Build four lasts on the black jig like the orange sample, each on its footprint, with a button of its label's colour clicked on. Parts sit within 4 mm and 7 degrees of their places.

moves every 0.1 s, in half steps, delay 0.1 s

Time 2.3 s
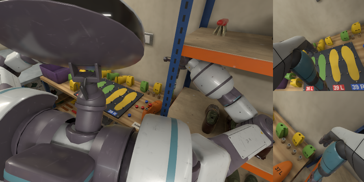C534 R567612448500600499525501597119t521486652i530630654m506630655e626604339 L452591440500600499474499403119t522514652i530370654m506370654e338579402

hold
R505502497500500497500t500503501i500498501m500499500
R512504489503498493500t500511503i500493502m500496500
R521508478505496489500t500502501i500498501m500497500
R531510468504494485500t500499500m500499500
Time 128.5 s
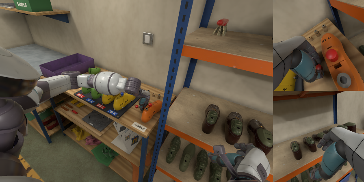C534 R582605317501572570597481518080t521508653i530608655m506608654e528593163 L519658434499600500450500413020t521463653i530423655m506421654e397617450

Lt500496500i500505500m500505500
Lt500501500i500501500m500505500
Li500499500m500501500
Lt501494499i500504499
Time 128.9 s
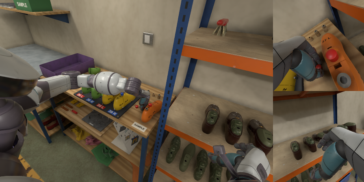C534 R582605317501572570597481518080t521508653i530608655m506608654e528593163 L519658434499600500450500413016t521462654i530426655m506426655e397617450

Lt501489497i500507498m500501499
Lt501491498i500506498
Lt500492498i500506498m500502499
hold
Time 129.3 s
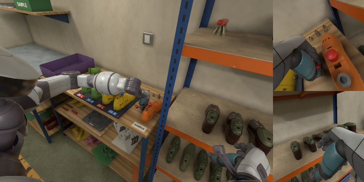C534 R582605317501572570597481518080t521508653i530608655m506608654e528593163 L519658434499600500450500413013t522460653i530427655m506425654e397617450

Lt501492498
Lm500503499
Lt501491498
L500496500i499507498
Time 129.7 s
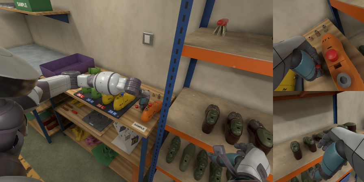C534 R582605317501572570597481518080t521508653i530608655m506608654e528593163 L519658434499600500450500413013t521460653i530427655m506426654e397617450

L500478500t501490498
L500452500t501490497e506476508
L497420500e510464510
L490396502500498500500m500504499e508458511
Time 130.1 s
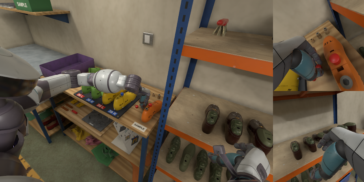C534 R582605317501572570597481518080t521508653i530608655m506608654e528593163 L519652434499600500450500413013t521459653i530427655m506426654e397615451

L466388511500492500500t501489497i500508497m500504498e492454513
L437398522500486500500e464454515
L408428535498478501500e434460514
L388460542498474501500e409466510
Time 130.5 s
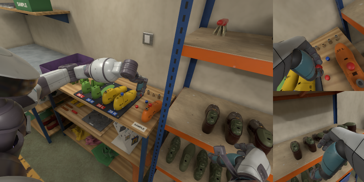C534 R582606317501572570597481518080t521508653i530608655m506608654e528592163 L510630437500600501456501410012t521459653i530428654m506426654e395606453

L376484545498472501500e390468504
L372496548500470503500e380466499
L372502548500470503500
L374502547501470502500
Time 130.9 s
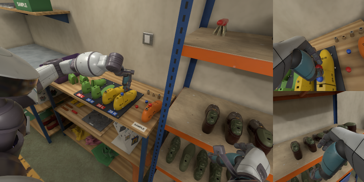C534 R582605317501572570597481518080t521508653i530608655m506608654e528592163 L485627446500600500475500403012t521459653i530428654m506426654e374599454

L382502544501474502500
L397502538500476503500
L431512526500484503500
L461522515500490503500
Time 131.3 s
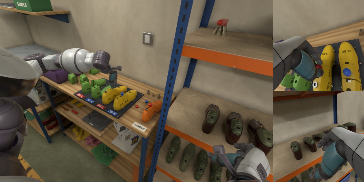C534 R582605317501572570597481518080t521508653i530608655m506608654e528592163 L463627455500600500493500400012t521459653i530428654m506426654e350590451

L486518505
L497508502
hold
hold
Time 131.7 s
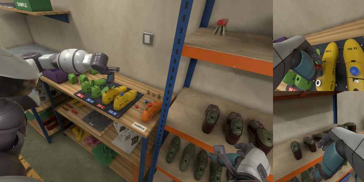C534 R582605317501572570597481518080t521508653i530608655m506608654e528593163 L460630456499600500495500400012t521459653i530428654m506426654e345588449

hold
L500504500
L502508499
L500512500
L500512500
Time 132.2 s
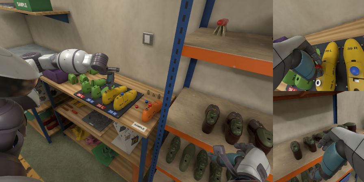C534 R582605317501572570597481518080t521508653i530608655m506608654e528593163 L460631456499600500495500400012t521459653i530428654m506426654e345588449

L500510500
L500510500
hold
hold
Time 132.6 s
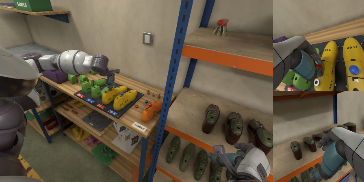C534 R582605317501572570597481518080t521508653i530608655m506608654e528593163 L460633456499600500495500400012t521459653i530428654m506426654e345589449

hold
Lt501491498i499505499m500503499
L500498500t500497500i500502500m500501500
Lt500501500i500500499m500499500
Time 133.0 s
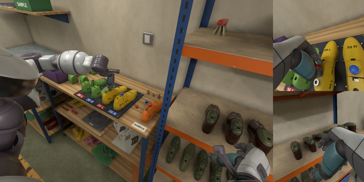C534 R582605317501572570597481518080t521508653i530608655m506608654e528593163 L460633456499600500495500400013t521460653i530427655m505426654e345589449

L500500500i500500499
Li500499500m500499500
L500500500t500500499i500499500m500499500
L500498500t500503500i500497500m500497500
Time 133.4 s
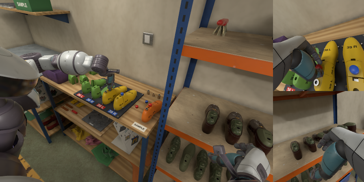C534 R582605317501572570597481518080t521508653i530608655m506608654e528593163 L460633456499600500495500400016t521461653i530426654m505425654e345589449

L500496500t500506500i500493500m500494500
L500486500t501504500
L500478500t501497500i500501500m500502500
L500480500t500494500i500504500
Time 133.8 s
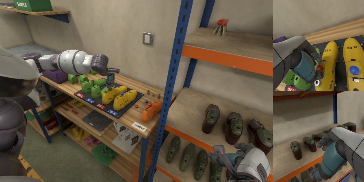C534 R582605317501572570597481518080t521508653i530608655m506608654e528593163 L460631456499600500495500400026t521466653i530419654m505419654e345589449

L500490500t500494500i500504500m500505500
Lt500495500i500504500m500505500
L500502500t500496500i500504500m500505500
Lt500496500i500505500m500505500
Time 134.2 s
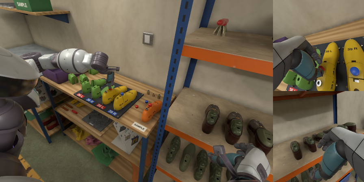C534 R582605317501572570597481518080t521508653i530608655m506608654e528593163 L460629456499600500495500400013t522459653i530425655m505426654e346588449

L500504500t500496500i500505500m500505500
Lt500496500i500505500m500505500
L500504500t500496500i500505500m500505500
L500512500t500496500i500505500m500504500
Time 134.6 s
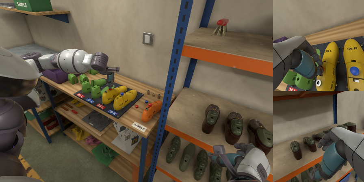C534 R582605317501572570597481518080t521508653i530608655m506608654e528593163 L460630456499600500495500400002t522454653i530431655m505432654e345588449

L500520500t500496500
L500526500t500496499i500503499
L502532499t501483494i499511495m501505498
L502532499t503472487i499519491m501509496
